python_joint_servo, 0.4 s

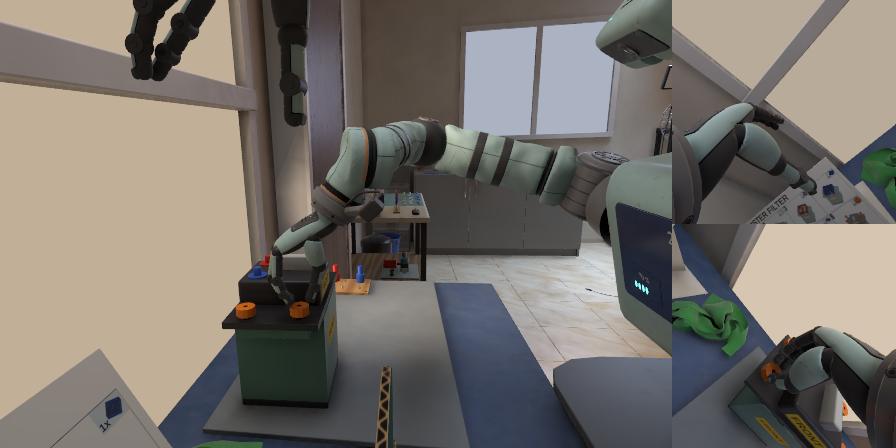R joints 112 43 -80 98 97 -90 102, 559 -1 202, -2 0 -100, 99 15 -2, 15, tips 13 26 105, 20 53 105, 5 54 107. L joints 145 86 -94 108 -120 84 -149, 538 238 445, 34 0 -94, -94 0 -34, 81, tips 13 10 103, 18 -89 104, 3 -90 105. Torso joints 181. Base. Camera 426 501 413, 15 -96 -22, -99 -15 -4
right.servo_j([1.957, 0.755, -1.397, 1.712, 1.694, -1.563, 1.775])
right.gripper.move(0.015)
right.move_thumb(0.013, 0.026, 0.105)
right.move_index(0.020, 0.053, 0.105)
right.move_middle(0.005, 0.054, 0.107)
left.servo_j([2.527, 1.504, -1.640, 1.884, -2.098, 1.466, -2.602])
left.gripper.move(0.081)
left.move_thumb(0.013, 0.010, 0.103)
left.move_index(0.018, -0.089, 0.104)
left.move_middle(0.003, -0.090, 0.105)
torso.move(0.181)
base.move(0.000, 0.000, 0.000)

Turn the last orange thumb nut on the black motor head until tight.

right.servo_j([1.689, 0.795, -1.087, 1.554, 1.979, -1.312, 0.392])
right.gripper.move(0.014)
right.move_thumb(0.012, 0.026, 0.105)
right.move_index(0.020, 0.053, 0.106)
right.move_middle(0.005, 0.053, 0.106)
left.servo_j([2.526, 1.505, -1.640, 1.884, -2.097, 1.465, -2.602])
